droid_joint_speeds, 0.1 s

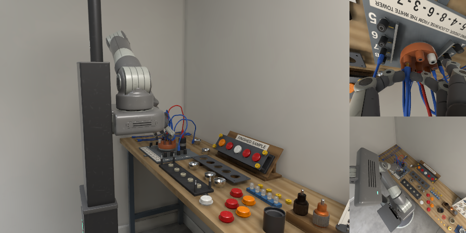R joints -92 58 -31 107 2 0 -32, 402 518 107, 49 20 -85, -33 94 3, 9, tips 0 -18 157, 30 94 176, 0 14 159, -30 97 176. Torso joints 977. Base. Camera -198 -1056 558, 37 91 -18, 93 -38 1

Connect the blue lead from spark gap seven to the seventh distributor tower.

[-0.03, 0.03, 0.00, 0.02, 0.03, -0.03, 0.03, 1.00, 0.000, 0.000, 0.000, 0.000, 0.000, 0.000, 0.000, 0.000, 0.000, 0.000, 0.000, 0.000, -0.001, 0.000, 0.000, 0.00]
